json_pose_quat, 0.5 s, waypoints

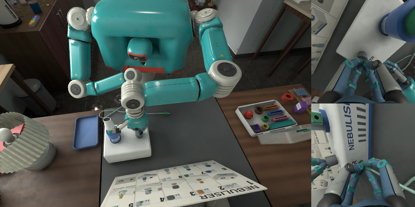R 362 2 56, 75 16 -64, -59 60 -53, 5, tips 0 -3 122, 15 0 121, 0 16 121, -6 0 122. L 447 22 127, 2 1 -100, 10 -99 0, 0, tips 0 4 122, 6 0 122, 0 -4 123, -6 0 123. Base. Camera 738 112 696, -60 -4 -80, -8 100 0
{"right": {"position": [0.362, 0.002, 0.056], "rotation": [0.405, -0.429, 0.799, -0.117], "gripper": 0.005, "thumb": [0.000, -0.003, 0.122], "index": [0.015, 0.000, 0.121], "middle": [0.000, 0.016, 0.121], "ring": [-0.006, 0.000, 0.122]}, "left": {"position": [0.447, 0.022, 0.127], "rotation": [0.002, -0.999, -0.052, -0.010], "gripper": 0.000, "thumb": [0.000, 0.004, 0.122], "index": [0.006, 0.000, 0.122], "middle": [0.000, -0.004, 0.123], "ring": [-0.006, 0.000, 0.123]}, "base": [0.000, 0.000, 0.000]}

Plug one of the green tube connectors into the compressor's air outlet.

{"right": {"position": [0.376, 0.002, 0.055], "rotation": [0.409, -0.426, 0.798, -0.121], "gripper": 0.000, "thumb": [0.000, 0.014, 0.109], "index": [-0.010, 0.000, 0.106], "middle": [0.000, -0.011, 0.105], "ring": [0.022, 0.000, 0.100]}, "left": {"position": [0.447, 0.024, 0.111], "rotation": [0.006, -0.999, -0.052, -0.005], "thumb": [0.000, -0.026, 0.095], "index": [-0.032, 0.000, 0.080], "middle": [0.000, 0.037, 0.078], "ring": [0.036, 0.000, 0.079]}}
